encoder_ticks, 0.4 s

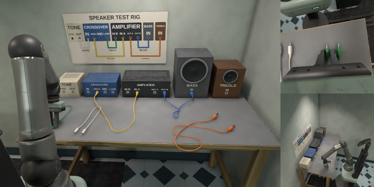R joints -7 20 11 117 5 63 -158, 383 134 816, -34 3 -94, 11 99 0, 20. Torso joints 362. Base. Camera -379 -356 1431, 87 5 -49, 4 -100 -3
1967,2270,2177,3377,2103,2759,249,20,362,0,0,2048

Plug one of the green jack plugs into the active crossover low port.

1968,2271,2178,3377,2102,2759,246,0,362,0,0,2048
